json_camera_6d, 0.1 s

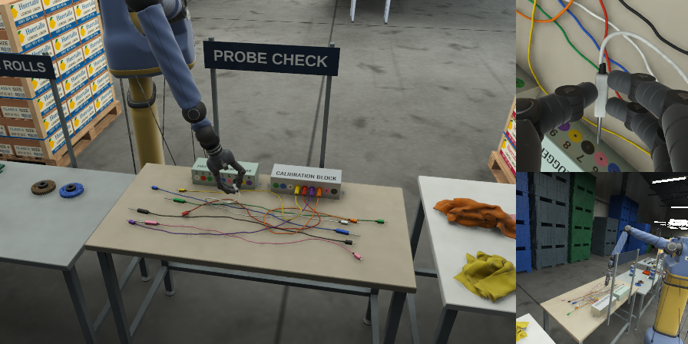R -95 57 1807, 38 76 53, -87 48 -7, 7, tips 0 -16 175, 15 14 177, -15 14 177. Base. Camera 1123, 0 -84 -54
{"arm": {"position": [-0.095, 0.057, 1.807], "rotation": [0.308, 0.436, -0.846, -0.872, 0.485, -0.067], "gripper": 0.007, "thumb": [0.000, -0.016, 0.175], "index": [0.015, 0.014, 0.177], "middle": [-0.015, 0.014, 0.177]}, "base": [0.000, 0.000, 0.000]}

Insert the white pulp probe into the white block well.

{"arm": {"position": [-0.042, 0.060, 1.802], "rotation": [0.177, 0.458, -0.871, -0.885, 0.461, 0.063], "gripper": 0.000, "thumb": [0.000, 0.014, 0.159], "index": [0.015, -0.010, 0.166], "middle": [-0.015, -0.009, 0.166]}, "base": [0.000, 0.000, 0.000]}
